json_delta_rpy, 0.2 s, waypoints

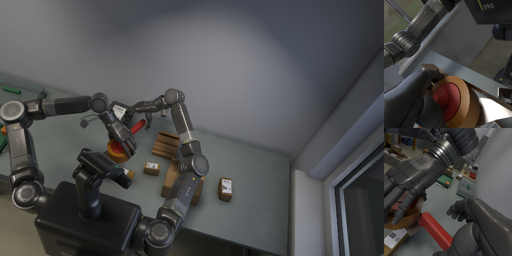R 523 40 270, -26 17 -95, -6 98 19, 77, tips 15 1 125, 21 93 125, 4 93 125, -12 94 121, -27 94 108. L 393 68 241, -3 -7 -100, 34 94 -7, 96, tips 1 17 119, 22 -108 121, 3 -107 123, -16 -98 121, -33 -87 110. Base. Camera -316 -257 1387, 63 4 -77, 26 -95 16

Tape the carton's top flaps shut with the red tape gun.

{"right": {"position": {"x": -5.0, "y": -2.7, "z": 2.5}, "rotation": {"roll": 0.2, "pitch": -0.3, "yaw": -0.1}, "thumb": {"thumb_x": 0.1, "thumb_y": -0.3, "thumb_z": 0.0}, "index": {"index_x": 0.0, "index_y": -0.6, "index_z": -0.1}, "middle": {"middle_x": 0.0, "middle_y": -0.7, "middle_z": 0.0}, "little": {"little_x": -0.3, "little_y": 1.5, "little_z": -0.2}}, "left": {"position": {"x": -5.2, "y": -2.4, "z": 3.3}, "rotation": {"roll": 0.1, "pitch": -0.4, "yaw": -0.1}, "grip": 0.98, "thumb": {"thumb_x": -0.2, "thumb_y": -36.2, "thumb_z": 7.0}, "index": {"index_x": -0.6, "index_y": 13.5, "index_z": 3.5}, "middle": {"middle_x": 0.1, "middle_y": 11.9, "middle_z": 1.0}, "ring": {"ring_x": 1.8, "ring_y": 16.1, "ring_z": 0.6}, "little": {"little_x": -0.1, "little_y": -0.8, "little_z": 0.1}}, "base": {"forward": -41.9, "left": -27.6, "turn_left": 0.7}}
